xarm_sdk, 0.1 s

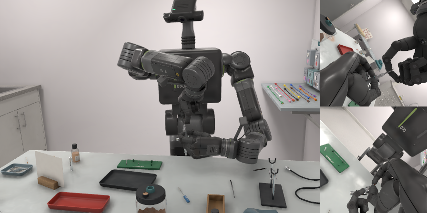R 435 -37 205, -7 -4 -100, -99 -14 7, 0, tips 18 37 106, 19 54 108, 6 45 63, -10 42 56, -22 41 51. L 433 -48 172, -67 -72 18, -73 68 0, 0, tips 18 -35 106, 19 -54 108, 7 -45 63, -10 -43 56, -22 -42 51. Base. Camera 1378 -68 502, -97 -5 -24, -4 100 -4
right.set_servo_cartesian([434.6, -37.3, 205.5, 176.0, -1.7, -81.7])
right.set_gripper_position(0)
right.move_thumb(17.9, 36.7, 105.9)
right.move_index(18.8, 53.7, 108.0)
right.move_middle(6.3, 44.6, 63.2)
right.move_ring(-10.1, 42.4, 56.3)
right.move_little(-21.5, 41.1, 51.4)
left.set_servo_cartesian([433.4, -47.9, 172.3, 0.0, -79.7, 47.2])
left.set_gripper_position(0)
left.move_thumb(18.4, -34.9, 106.2)
left.move_index(18.9, -54.4, 107.8)
left.move_middle(6.6, -45.3, 62.9)
left.move_ring(-10.0, -42.7, 55.9)
left.move_little(-22.0, -41.6, 50.5)
base.move(0.0, 0.0, 0.0)

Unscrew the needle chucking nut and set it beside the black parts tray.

right.set_servo_cartesian([434.6, -35.9, 205.0, 176.3, -1.8, -93.5])
right.move_thumb(17.8, 34.2, 105.9)
right.move_index(18.9, 56.2, 108.0)
right.move_middle(6.2, 44.2, 63.2)
right.move_ring(-10.2, 41.9, 56.2)
right.move_little(-21.0, 40.9, 51.9)
left.set_servo_cartesian([433.5, -47.6, 172.8, 0.2, -79.7, 46.9])
left.move_thumb(21.6, -54.9, 95.2)
left.move_index(24.1, -33.5, 89.8)
left.move_middle(6.6, -45.4, 63.0)
left.move_ring(-10.5, -42.2, 56.5)
left.move_little(-21.5, -41.6, 50.9)
